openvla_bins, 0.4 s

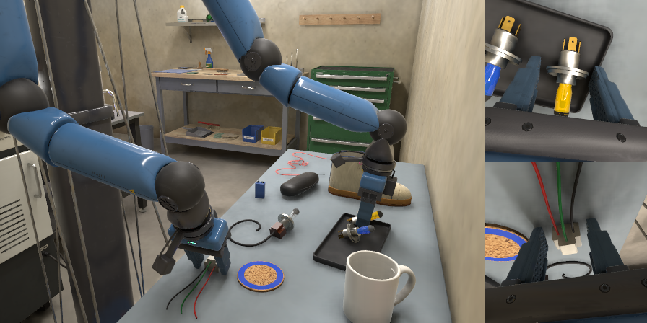R -60 196 696, 16 71 68, -93 -12 33, 46. L 285 134 842, -9 92 37, 43 -30 85, 57. Base. Camera 436, 0 -94 -33

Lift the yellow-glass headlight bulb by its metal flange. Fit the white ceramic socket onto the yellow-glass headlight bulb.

127 128 128 128 128 128 17 128 128 128 128 128 128 46 128 128 128
